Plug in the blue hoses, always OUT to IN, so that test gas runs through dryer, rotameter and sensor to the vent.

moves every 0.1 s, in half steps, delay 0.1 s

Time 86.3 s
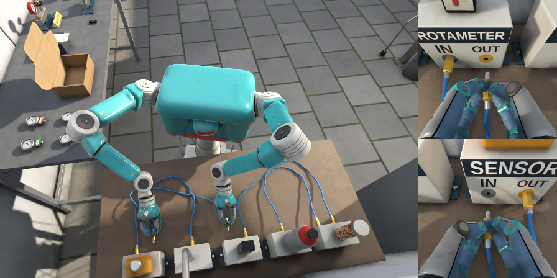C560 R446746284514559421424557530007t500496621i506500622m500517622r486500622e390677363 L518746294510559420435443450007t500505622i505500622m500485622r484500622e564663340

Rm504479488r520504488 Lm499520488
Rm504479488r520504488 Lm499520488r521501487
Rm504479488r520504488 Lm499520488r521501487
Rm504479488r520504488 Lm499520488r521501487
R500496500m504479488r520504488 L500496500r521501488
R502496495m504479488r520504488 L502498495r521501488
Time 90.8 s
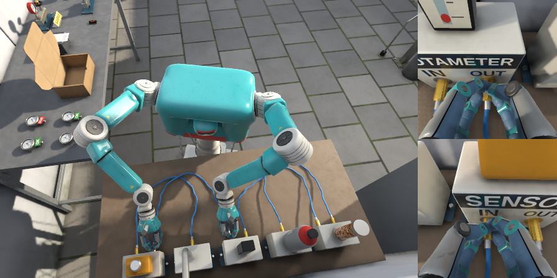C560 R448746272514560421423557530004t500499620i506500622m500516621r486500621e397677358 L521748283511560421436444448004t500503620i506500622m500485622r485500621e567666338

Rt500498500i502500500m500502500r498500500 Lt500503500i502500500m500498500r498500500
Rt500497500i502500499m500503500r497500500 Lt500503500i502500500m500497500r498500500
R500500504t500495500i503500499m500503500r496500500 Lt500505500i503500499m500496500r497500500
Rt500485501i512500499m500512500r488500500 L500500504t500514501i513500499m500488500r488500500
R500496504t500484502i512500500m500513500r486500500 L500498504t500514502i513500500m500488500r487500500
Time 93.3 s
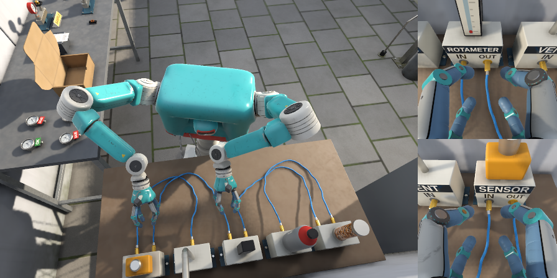C560 R445724293514561422423556530050t500468623i532500623m500531623r468500623e388659375 L518726304511561421436444448050t500531623i531500623m500468623r468500623e569648351

hold
hold
hold
hold
hold
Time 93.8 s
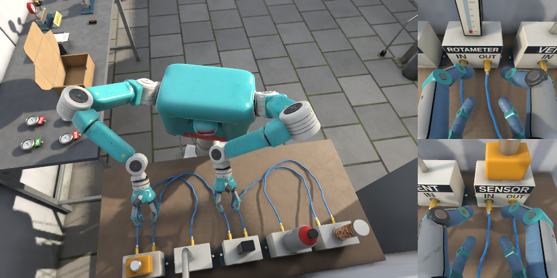C560 R445724293514561422423557530050t500468623i532500623m500531623r468500623e388659375 L518726304511561421436444448050t500531623i531500623m500468623r468500623e569648350

done
